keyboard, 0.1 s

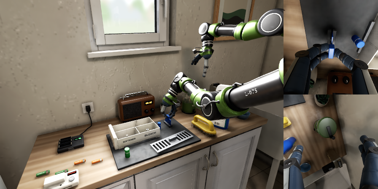R 368 201 993, -17 92 34, -16 -37 92, 126, tips 0 -75 146, 12 74 147, -12 74 147. L 144 456 835, -5 99 13, -92 0 -38, 8, tips 0 14 146, 12 -11 147, -12 -11 147. Camera 533, -2 35 94, 100 5 0

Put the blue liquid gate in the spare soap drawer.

L> r7 w1 x8 thumb 0 -1 0 index 0 1 0 middle 0 1 0
